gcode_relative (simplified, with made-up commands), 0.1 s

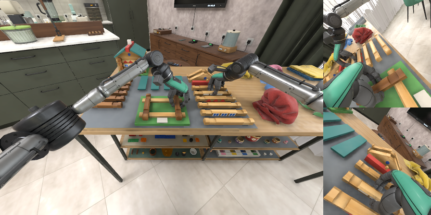R 691 -279 35, 0 1 -100, 100 0 0, 24, tips 15 27 124, 24 66 126, 6 66 125, -10 40 66, -22 39 60. L 572 -74 50, -1 0 -100, -1 100 0, 22, tips 15 -28 124, 24 -64 126, 6 -65 125, -10 -43 56, -22 -42 51. Base. Head 0 29. Camera 198 0 377, 73 0 -68, 0 -100 0

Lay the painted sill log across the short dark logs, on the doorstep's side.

T1 G91 G1 X0.4 Y0.1 Z0.6 A0.0 B0.0 C0.0 S18.1
T1 M100 (index) 0.0 1.1 0.0
T2 G91 G1 X-0.5 Y0.0 Z1.7 A0.0 B0.3 C0.2 S25.2
T2 M100 (thumb) -0.1 1.2 0.1
T2 M100 (index) 0.1 -2.4 0.0
T2 M100 (middle) 0.1 -2.3 0.0
